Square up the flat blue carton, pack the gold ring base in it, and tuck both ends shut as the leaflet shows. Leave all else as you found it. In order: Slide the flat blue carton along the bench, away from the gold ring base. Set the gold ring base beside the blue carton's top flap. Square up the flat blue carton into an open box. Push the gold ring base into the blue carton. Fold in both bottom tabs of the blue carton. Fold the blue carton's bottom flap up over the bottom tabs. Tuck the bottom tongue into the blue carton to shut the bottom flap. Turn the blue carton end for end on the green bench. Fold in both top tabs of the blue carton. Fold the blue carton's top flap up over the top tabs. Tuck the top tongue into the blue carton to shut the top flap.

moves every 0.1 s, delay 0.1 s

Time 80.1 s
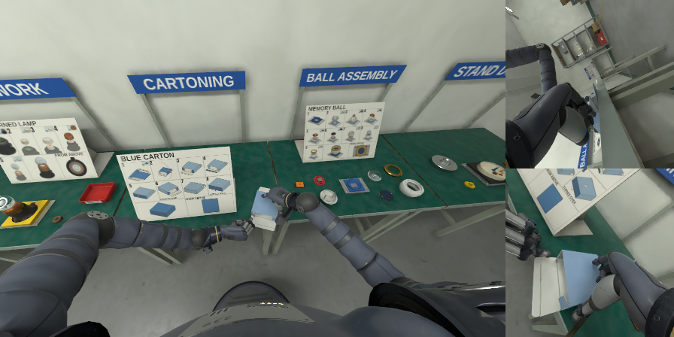C549 R519668340492599509436488576073t515488623i515608623m506543574r490540566l479539559e590625256 L496672325556519581417507556000t521456580i518452625m506457575r490460566l478461560e402599286 E494550

L504501506
L507501512
L508500513
L508500510
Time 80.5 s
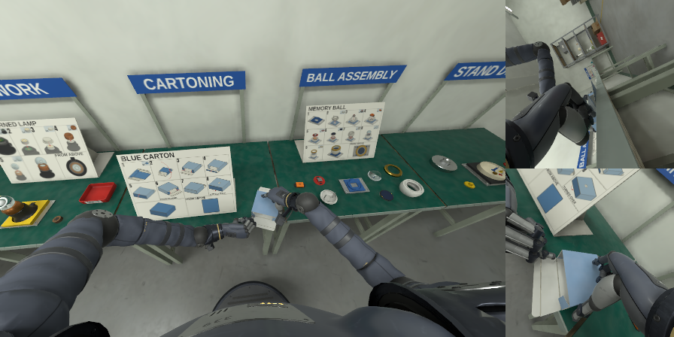C549 R519668340492599509436488576073t515488623i515608623m506543574r490540566l479539559e590625256 L498672329556519581417507556000t521456580i518452625m506457575r490460566l478461560e405599288 E494550

L506500507
R502502500 L503500505
R503502500
R504502500
